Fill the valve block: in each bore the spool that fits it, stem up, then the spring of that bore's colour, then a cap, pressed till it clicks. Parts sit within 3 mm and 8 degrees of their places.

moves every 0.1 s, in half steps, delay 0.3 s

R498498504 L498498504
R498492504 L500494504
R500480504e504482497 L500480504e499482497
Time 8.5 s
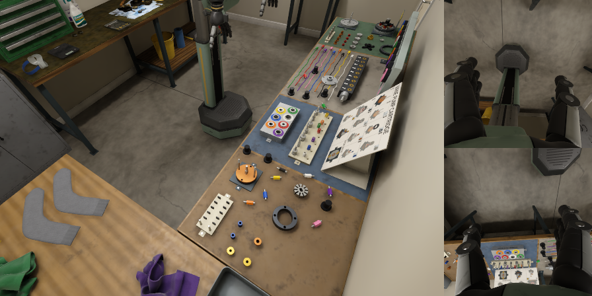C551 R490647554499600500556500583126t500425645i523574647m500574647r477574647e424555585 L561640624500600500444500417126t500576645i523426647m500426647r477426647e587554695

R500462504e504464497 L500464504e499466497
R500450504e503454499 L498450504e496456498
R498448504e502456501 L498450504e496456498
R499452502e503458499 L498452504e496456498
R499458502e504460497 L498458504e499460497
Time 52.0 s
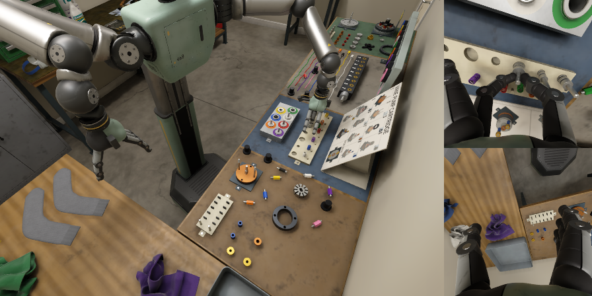C551 R421630349499600500569500572126t500425645i523574647m500574647r477574647e361539391 L605711459498600495539505592004t500512645i523404634m500491646r477403634e581598520

L479428507500506500500r500507504
L453430515499508502500i500504502r500507504
L427442522499508502500i500505503r500507504
L408460528499510502500i500505503r500507504
L402474532500510500500i500505502
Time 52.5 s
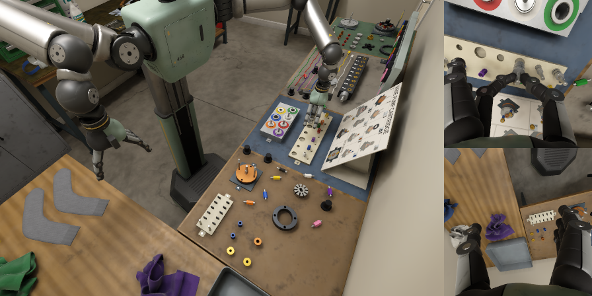C551 R420630349499600500569500572126t500425645i523574647m500574647r477574647e360539391 L600696461498600495542506591003t500512645i523412640m500491646r477414641e580590528

L397486532500510500500e492496539
L398492530499510502500e493498532
L406506527499510502500i500504502r500501500e496504522
L423522525499508502500e498512513
L449534517499506502500e500516496
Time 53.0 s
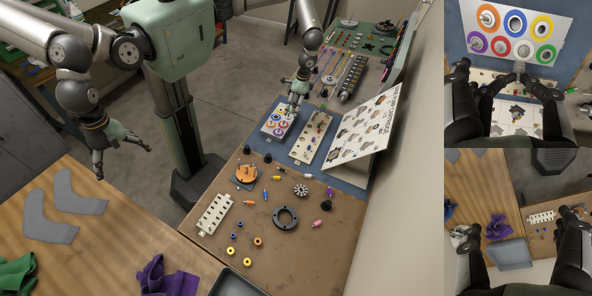C551 R420630349499600500569500572126t500425645i523574647m500574647r477574647e361539391 L573690469497600494550506586003t500512645i523419643m500491646r477420645e578589540

L476534508499504502500r500501500
L491522505
hold
hold
hold
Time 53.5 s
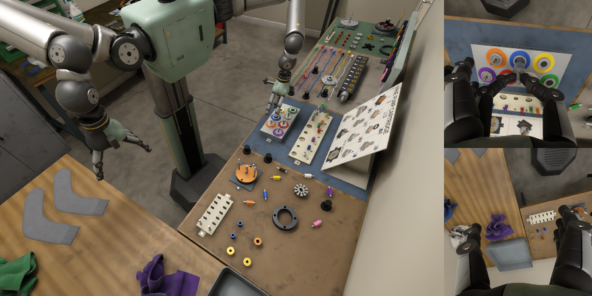C551 R420630349499600500569500572126t500425645i523574647m500574647r477574647e361539391 L562697472496600494554507584003t500512645i523422645m500491646r477422645e578592541

L499506502502500501500
L500514500504500502500
L500514500
L499510502
L499508502
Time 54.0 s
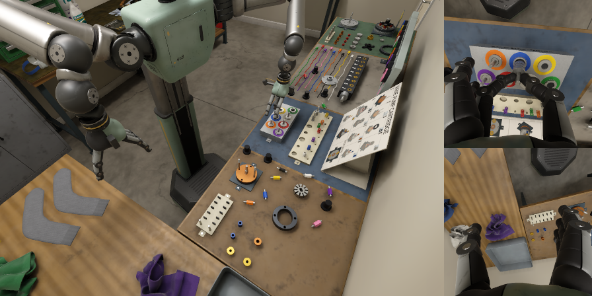C551 R420630349499600500569500572126t500425645i523574647m500574647r477574647e361539391 L562698472495600495554507584003t500512645i523422645m500491646r477422645e578593540

L499510502
L497514501
L498518504
L499522502
L499524502
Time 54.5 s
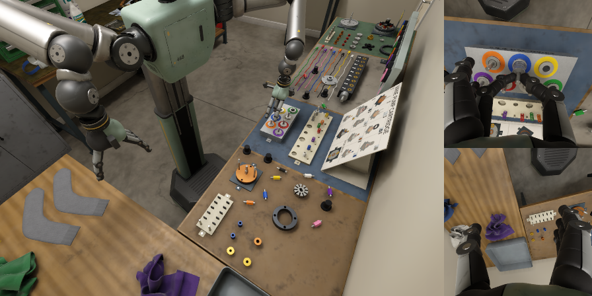C551 R420630349499600500569500572126t500425645i523574647m500574647r477574647e361539391 L562702472495600496554506584003t500512645i523422645m500491646r477422645e579594538

L499520502
L499516502t500492497m500511495
L497510501t500497499m500504499
L499504502t500501500m500499500
L499500502
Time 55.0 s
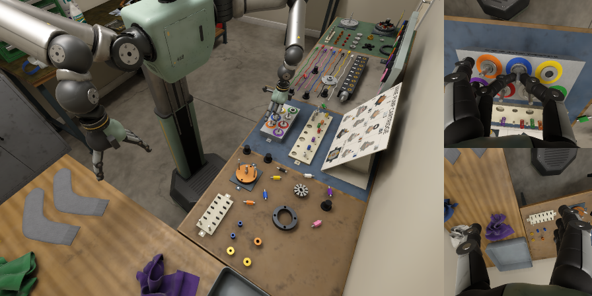C551 R420630349499600500569500572126t500425645i523574647m500574647r477574647e361539391 L562708472495600496554506584003t500512645i523422645m500491646r477422645e579597537

Lt500501500
Lt500501500m500499500
Lt500502500
Lt500501499m500499499
Lt500504500i500498499m500496500r500498499
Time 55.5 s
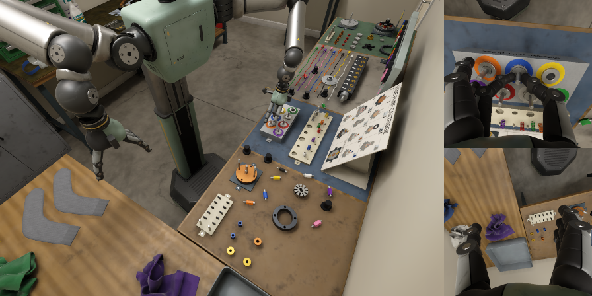C551 R420630349499600500569500572126t500425645i523574647m500574647r477574647e361539391 L562710472495600496554506584009t500515645i523422645m500488647r477422645e579598536

L499494502t500501500i500487493m500498500r500488494
L502476501t500504500i500486492m500495500r500483491
L509460500500498500500t500504500i500486492m500496500r500486492
L533456501500494500500i500487491m500496500r500487491
L563462500501492498500i500489491r500491493e498474508
L588480499501492498500i500492493r500492494
L606496499500490500500
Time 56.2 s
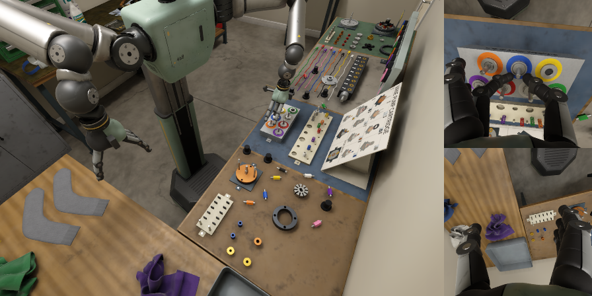C551 R420630349499600500569500572126t500425645i523574647m500574647r477574647e361539391 L564704472495600496553506584017t500518645i523408638m500483646r477407637e578595539

L610508499500490500500i500497498r500498498
L611510497501490498500r500498498
L606510499502490496500
L597508499500490496500r500497497
L576504500499492497500e508498466
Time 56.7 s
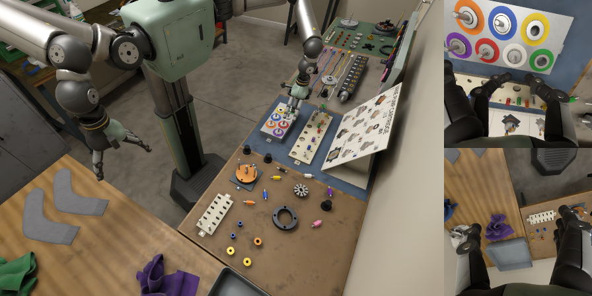C551 R421630349499600500569500572126t500425645i523574647m500574647r477574647e361538390 L593702471496600496545506589020t500520645i523397629m500482646r477400631e579593536

L556502499e507500468
L530500499499498497500e504500482
L508500502e501502494
hold
hold
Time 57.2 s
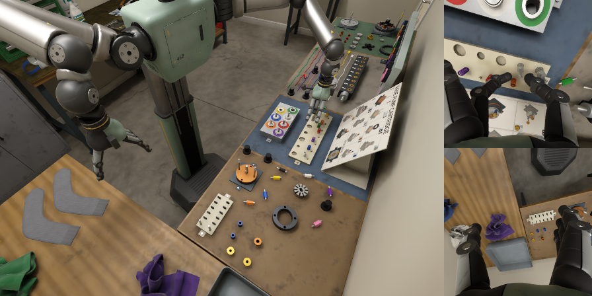C551 R420630349499600500569500572126t500425645i523574647m500574647r477574647e360539391 L612703470497600495540505592020t500520645i523398629m500482646r477400631e580594529

L498512504t500499500m500501500r500498498
L501526503m500503499
L499532502t500495499i500502502m500508498r500501500
L498528499t500497500i500500499m500502500r500497497
L499520502t500496500m500503501
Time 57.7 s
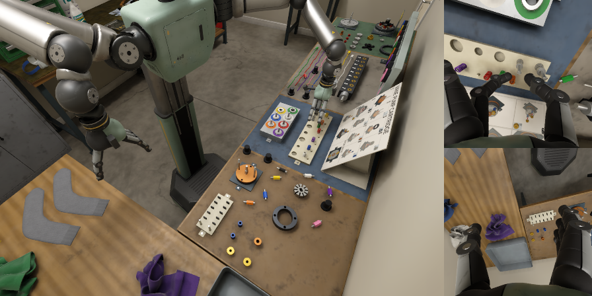C551 R420630349499600500569500572126t500425645i523574647m500574647r477574647e360539391 L612705470498600495540505592020t500520645i523398629m500482646r477400632e580595528

L499510502t500496500m500502501
Lt500496501m500503501
Lt500496500m500505500
Lt500496500m500505500
Lt500495500m500506500
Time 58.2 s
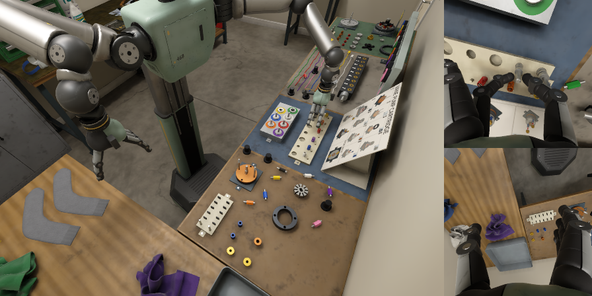C551 R420630349499600500569500572126t500425645i523574647m500574647r477574647e360539391 L612711470498600495540505592009t500515645i523401633m500488647r477401632e580598527

Lt500497499i500496497m500504498r500497497
Lt500494497i500499499m500509495r500501500
Li500503503r500504503
Lt500493497i500507505m500511496r500505504
L499492502i500506505r500503503
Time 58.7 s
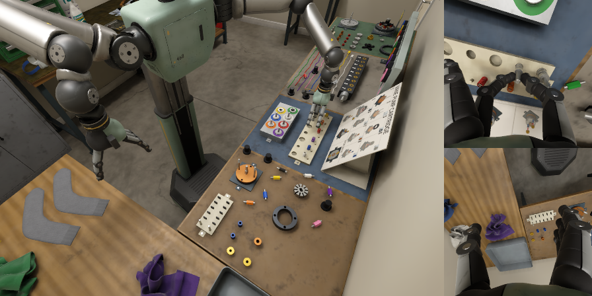C551 R420630349499600500569500572126t500425645i523574647m500574647r477574647e360539390 L612711470498600495540505592005t500512645i523400632m500490647r477402633e580598527

L497480501i500506505r500502501
L496466503i500507504
L492460503i500504503r500503502
L482458505500502500500i500503502r500505503
L459464515500506500500i500504502r500506503
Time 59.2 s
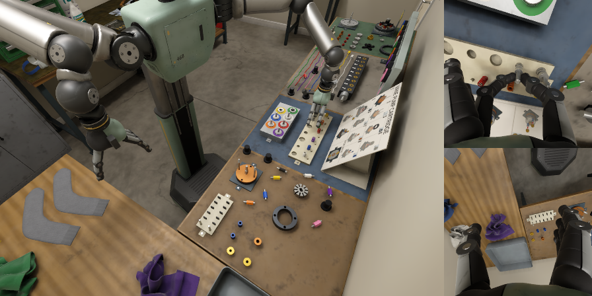C551 R420630349499600500569500572126t500425645i523574647m500574647r477574647e360539391 L612708470498600495540505592004t500512645i523409638m500490647r477410639e580596528

L435472524499508502500i500502501r500503502
L416478530499508502500i500501501r500503502e487488554
L407480534499510502500i500503501r500504502e485488553
L405480534499512502500i500502501r500502501
L405480534499510502500i500500499
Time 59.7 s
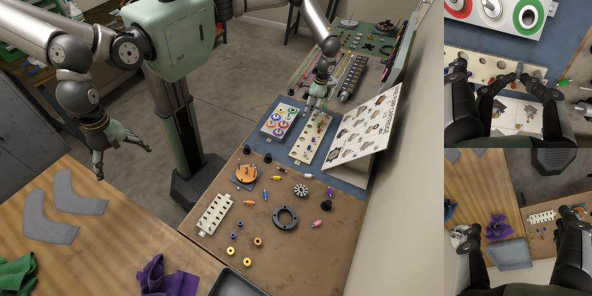C551 R420630349499600500569500572126t500425645i523574647m500574647r477574647e360539391 L602700474498600495544506590004t500512645i523413641m500490647r477414642e578592540

L411486532500510500500i500502501r500501500
L422490526500508500500
L443500521499506502500i500505502
L463510513499504502500r500502501
L481510506
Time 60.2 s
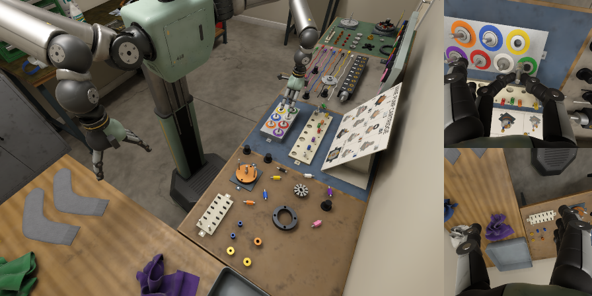C551 R420630349499600500569500572126t500425645i523574647m500574647r477574647e361539390 L577696483497600494552506585004t500512645i523415642m500490647r477418643e573592554

L494502504
L499498502
hold
L499500502499502502500
L501508503498502504500
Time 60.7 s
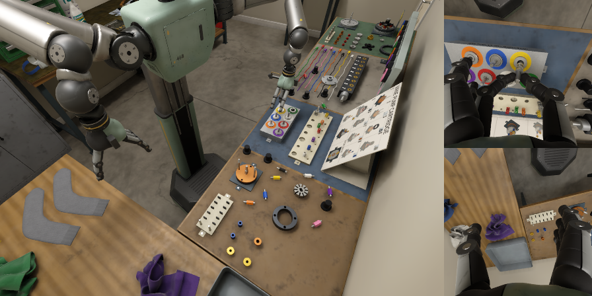C551 R421630349499600500569500572126t500425645i523574647m500574647r477574647e361539390 L570697485496600494554507584004t500512645i523420644m500490647r477420644e573593555

L504516502495500506500
L502516501
L499512502
L499508502
L499510502
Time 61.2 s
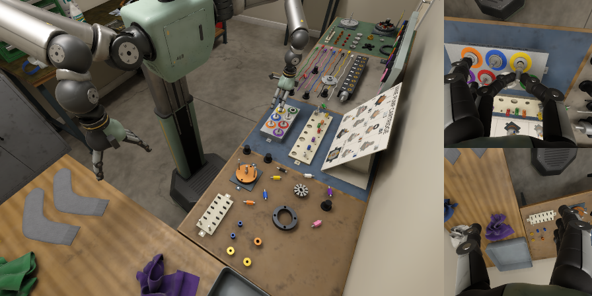C551 R420630349499600500569500572126t500425645i523574647m500574647r477574647e361539390 L571700485493599492554511583004t500512645i523420644m500490647r477420644e572594556

L499514502
L497520501
L497522501
L498524504
L499520502
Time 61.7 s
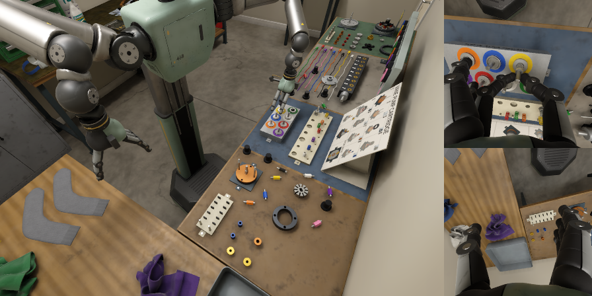C551 R420630349499600500569500572126t500425645i523574647m500574647r477574647e361539390 L571704485493599492554511583004t500512645i523420644m500490647r477420644e573596555

L499514502t500495499m500508497
L497510501t500498500m500503499
L497506501t500501500m500499500
hold
Lt500501499
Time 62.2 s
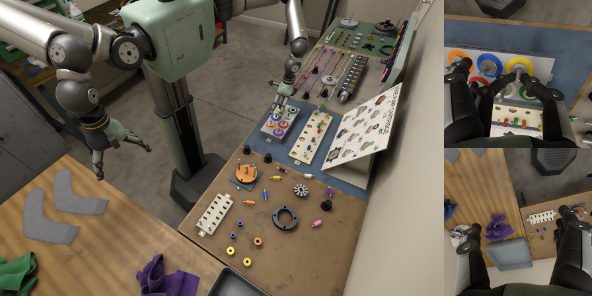C551 R420630349499600500569500572126t500425645i523574647m500574647r477574647e361539390 L571709485493599492554511583004t500512645i523420644m500490647r477420644e573597553

Lt500501500m500499500
Lt500503500m500497500
Lt500503500
Li500499499r500499499
Li500489494r500488493
Lt500503500i500484491m500497499r500486492
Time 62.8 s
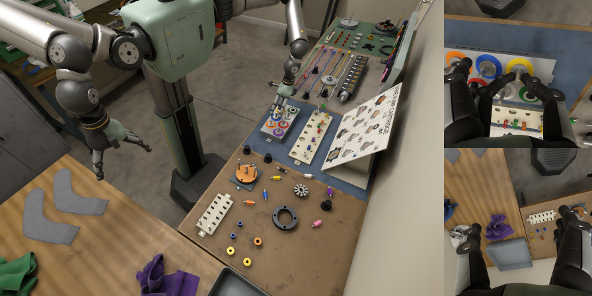C551 R420630349499600500569500572126t500425645i523574647m500574647r477574647e361539390 L571710485493599492554511583010t500515645i523420644m500487647r477420644e574597553

L502490501t500502500m500498499r500486492
L504472502t500504500i500489493m500496499r500488491
L518462500501500498500t500502500i500492494m500497500r500491493
L544466497i500494495r500493494
L572478493503500499500
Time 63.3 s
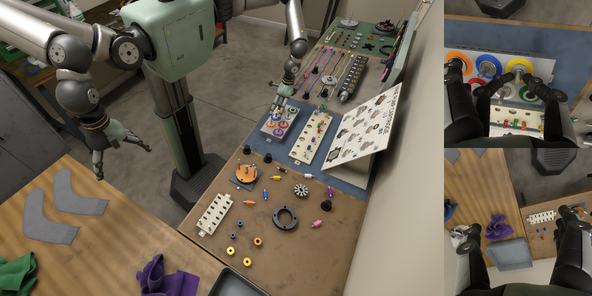C551 R420630349499600500569500572126t500425645i523574647m500574647r477574647e361539390 L571708485493599492554511583016t500518645i523405635m500484647r477406636e573597554

L595492493504500497500i500498498
L604500493
L606502492502500496500
L604502493502500496500i500497497
L597504494502500496500
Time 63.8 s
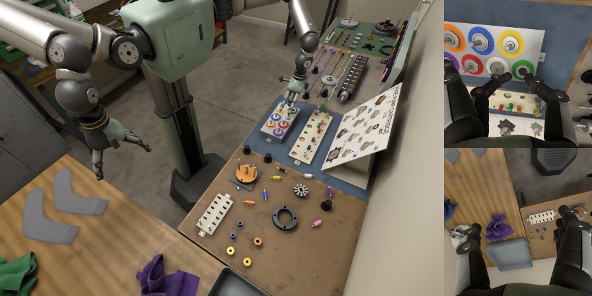C551 R420630349499600500569500572126t500425645i523574647m500574647r477574647e361539390 L592702483495600494554508584020t500520645i523399631m500482647r477398629e575595549

L584502497502500496500
L566500497
L541500498
L518500500501500498500
hold
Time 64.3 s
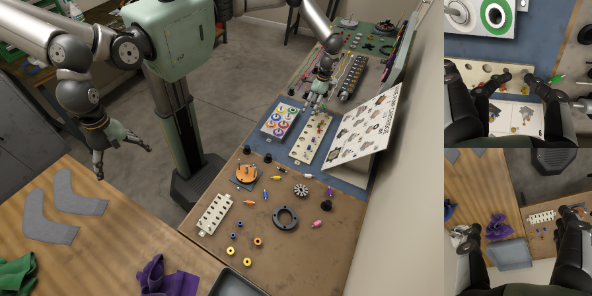C551 R421630349499600500569500572126t500425645i523574647m500574647r477574647e360539390 L615703481496600495554506584020t500520645i523399631m500482647r477398629e579596537

hold
hold
L499512502t500499500i500498498m500501500e504500488
L499524502t500496498i500499499m500506498r500502501
L499530502t500498500i500498498m500501500r500499500
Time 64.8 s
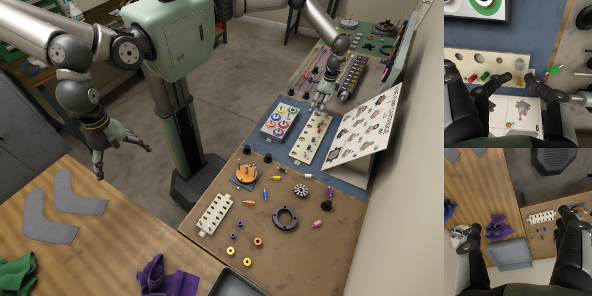C551 R420630349499600500569500572126t500425645i523574647m500574647r477574647e360539391 L619703481497600496555505584020t500520645i523399631m500482647r477398629e579596535

L497528501t500495500m500504500
L497518501m500503501
L497508501t500496500
L497502501t500495500m500505500
Lt500495500m500505500
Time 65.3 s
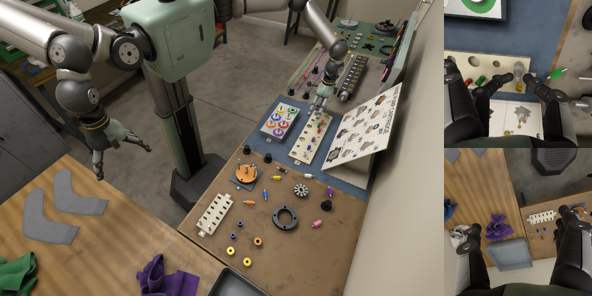C551 R421630349499600500569500572126t500425645i523574647m500574647r477574647e360539391 L619710481497600496555505584014t500517645i523400632m500485646r477398629e580598532

Lt500495500m500505500
Lt500499499m500503498
Lt500496498i500499499m500508496r500503503
Lt500493496i500503502m500513493r500506505
L499498502i500506505m500512495
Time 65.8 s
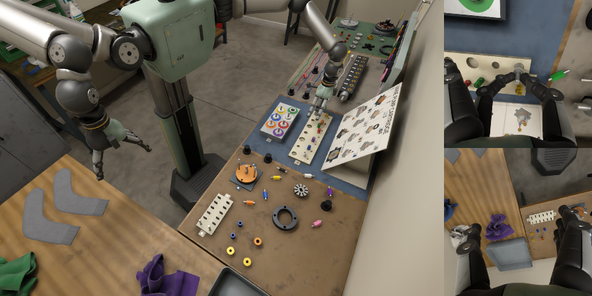C551 R420630349499600500569500572126t500425645i523574647m500574647r477574647e360539391 L619711481497600496554505584006t500513645i523400632m500489647r477398629e580599532

L499496502t500492497i500506505r500506505
L497492501i500504503r500506505
L497480501i500504502m500512495r500507505
L497468501i500503502r500507505
L495456502i500503502r500507504
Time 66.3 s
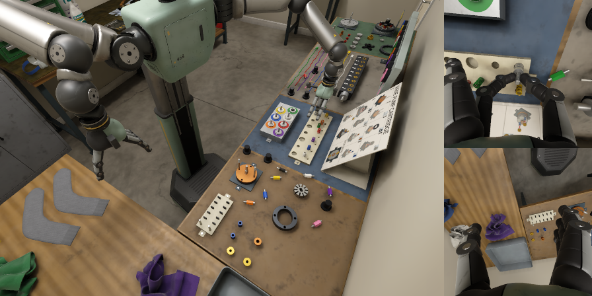C551 R421630349499600500569500572126t500425645i523574647m500574647r477574647e360539391 L619710481497600496555505584004t500512645i523408638m500490646r477405636e580599532

L484452501i500505503r500507504
L462456506
L437466507i500503501r500506503
L416478508497500501500i500503501r500506503
Re504498497 L406486509i500503501e485494548
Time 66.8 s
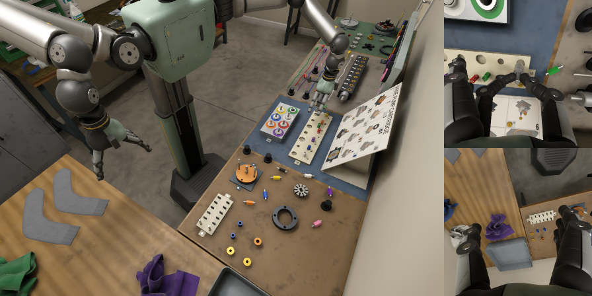C551 R421630349499600500569500572126t500425645i523574647m500574647r477574647e360539391 L614700482497600496554505584004t500512645i523415642m500490646r477415642e579594538

L408492510i500505502r500505502e486496538
L419494507499500502500i500505502r500503501e489500530
L437496507e493500523
L454496504499500502500
L477498502
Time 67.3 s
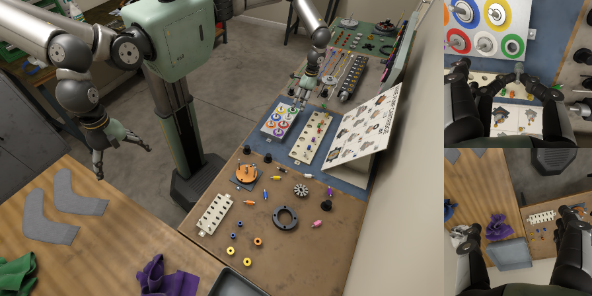C551 R420630349499600500569500572126t500425645i523574647m500574647r477574647e361539391 L593697484497600494555506584004t500512645i523420644m500490646r477422645e574593551

L492500503
hold
hold
L499506502501502503500
L497516501505502503500
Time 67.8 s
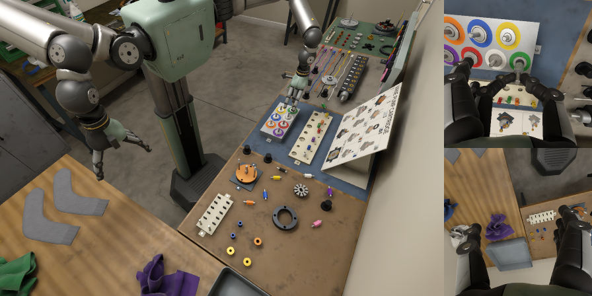C551 R420630349499600500569500572126t500425645i523574647m500574647r477574647e361538391 L586697484496600494554507584004t500512645i523421644m500490646r477423645e574593553

L497516501
L500510500
L499508502
L496510503
L496514503
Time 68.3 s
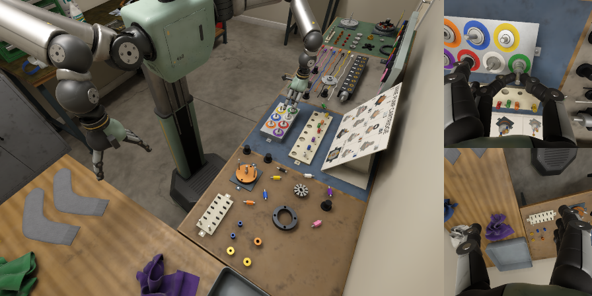C551 R421630349499600500569500572126t500425645i523574647m500574647r477574647e361538391 L587701484495600496555506583004t500512645i523421644m500490646r477423645e575594550

L499518502
L500522500
L498524499
L497520501
L499514502t500494498m500509497
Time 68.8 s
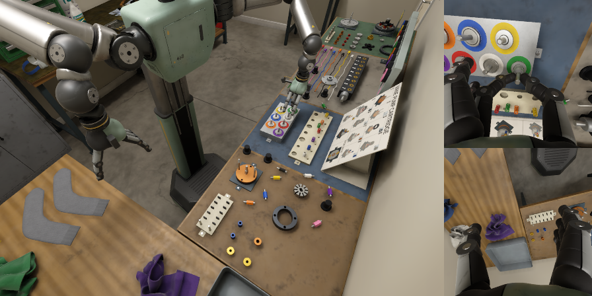C551 R420630349499600500569500572126t500425645i523574647m500574647r477574647e361538391 L587705484495600496555506583004t500512645i523421644m500490646r477423645e575596549

L498510504t500498499m500503499
L496506503t500501500m500499500
hold
Lt500501500
Lt500501500m500499500
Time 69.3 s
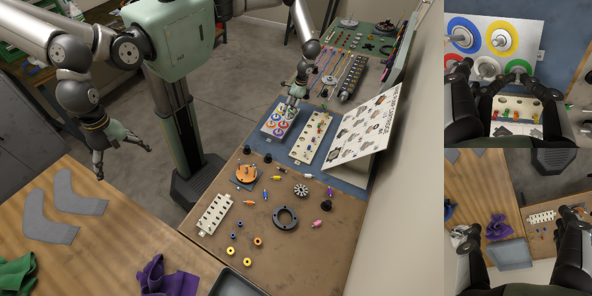C551 R420630349499600500569500572126t500425645i523574647m500574647r477574647e361538391 L586710484495600496555506583006t500512645i523421644m500489647r477423645e576597547

Lt500502500m500498500
Lm500499500
L500498500t500504500i500498499m500496500r500498499
L500494500t500501500i500489494m500499500r500488494
L500476500t500504500i500483490m500496500r500483491
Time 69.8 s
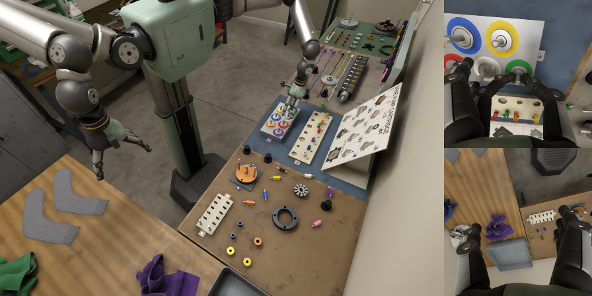C551 R420630349499600500569500572126t500425645i523574647m500574647r477574647e361538391 L586710484495600496555506583010t500515645i523421644m500487647r477422645e576597547

L500458496t500505500m500495500r500486492
L504450482t500505500i500489493m500495500r500487491
L511452463i500492494r500490492
L520468436i500493495e519482438
L527492413i500495496e526490410
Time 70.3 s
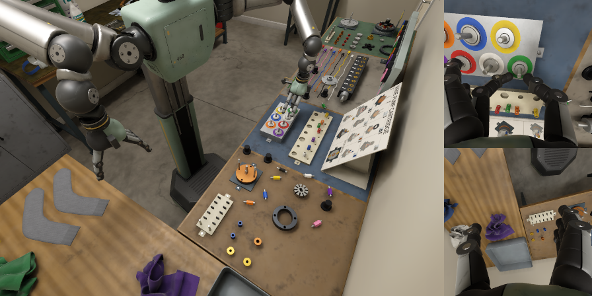C551 R420630349499600500569500572126t500425645i523574647m500574647r477574647e361538391 L587702482495600496555506583020t500520645i523405635m500482647r477406636e576595548

L531512401501498498500r500498498e524502393
L530526403
L531532406499500497500i500499499r500499499
L529532410
L528530411
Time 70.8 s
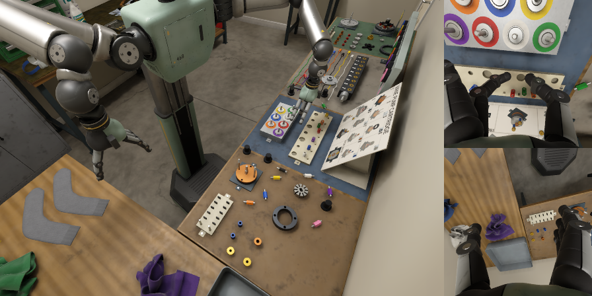C551 R421630349499600500569500572126t500425645i523574647m500574647r477574647e361538391 L594702459495600497554505584023t500521645i523399631m500480647r477398630e581594525

L526528419497500496500
L521524435
L514516453
L506506478
L502502496
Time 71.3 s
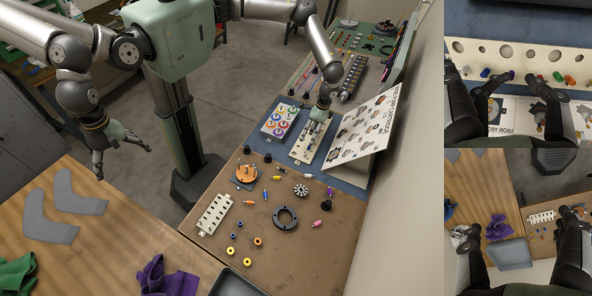C551 R420630349499600500569500572126t500425645i523574647m500574647r477574647e360539391 L602710436497600496555505584023t500521645i523399631m500480647r477398629e578602500

hold
hold
hold
hold
L498508504
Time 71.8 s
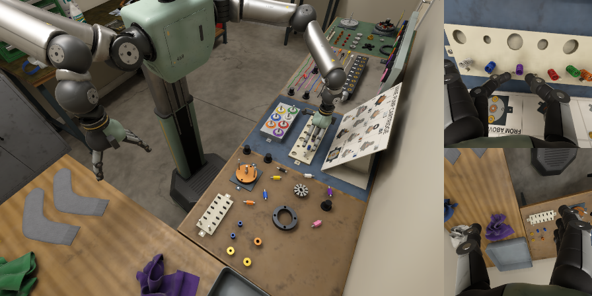C551 R420630349499600500569500572126t500425645i523574647m500574647r477574647e360539391 L603711433497600495555505584023t500521645i523399631m500480647r477398629e577603496

L497520505t500498500m500502500
L497526505t500497499i500499499m500505499r500502502
L498524504t500498500i500498498m500502500r500499500e495508482
L498516504t500496500m500504500e497508487
L499506502t500495500m500504500e497506492
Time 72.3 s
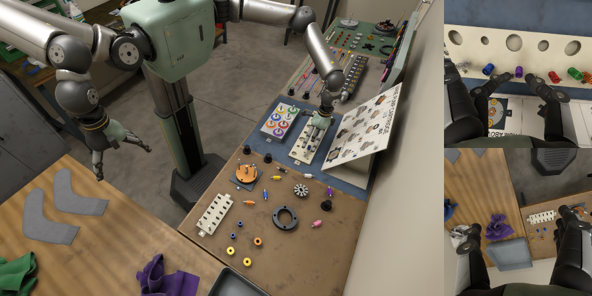C551 R420630349499600500569500572126t500425645i523574647m500574647r477574647e360539391 L602715434497600496555505584021t500520645i523399631m500482647r477398629e577605496

L500504504t500495500m500505500
Lt500497500m500502500
Lt500498499i500499499m500504498r500501500
Li500501500r500502502
Lt500497499i500501501m500506498r500502502
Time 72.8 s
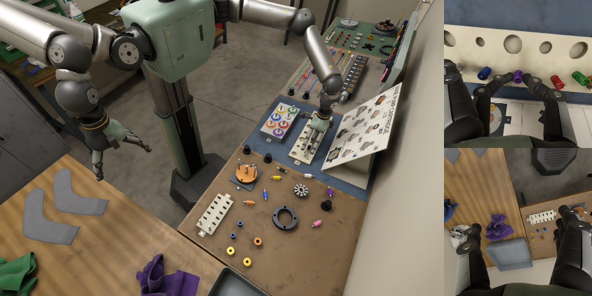C551 R420630349499600500569500572126t500425645i523574647m500574647r477574647e360538391 L603718434497600495555505584012t500516645i523400631m500486647r477399630e577606494

L499496502i500501501m500505499r500501501
L496492503m500504499
L496480503
L491466505
L471460510
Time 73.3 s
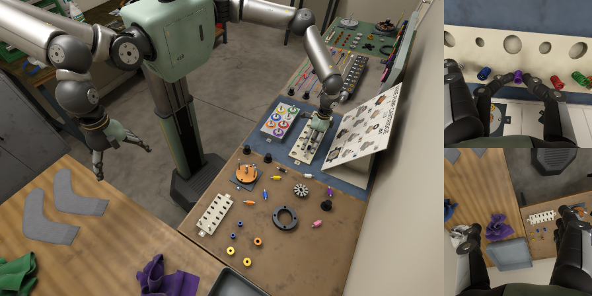C551 R420630349499600500569500572126t500425645i523574647m500574647r477574647e360538391 L602717434497600495555505584011t500516645i523402634m500487647r477402633e577605495

L445458517
L421458524
L406460527
L401460529e507476535
L402462527
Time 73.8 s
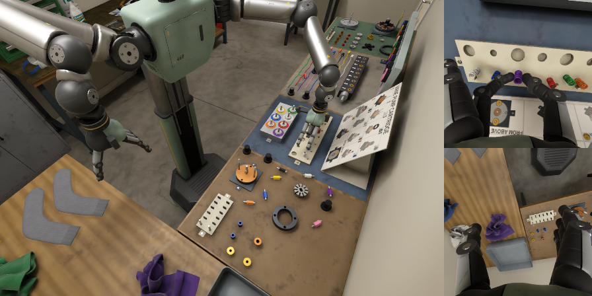C551 R420630349499600500569500572126t500425645i523574647m500574647r477574647e360538391 L589706437498600495555505584011t500516645i523402634m500487647r477402633e579599504

L410466525
L417472524
L437486518
L460502514
L480506508
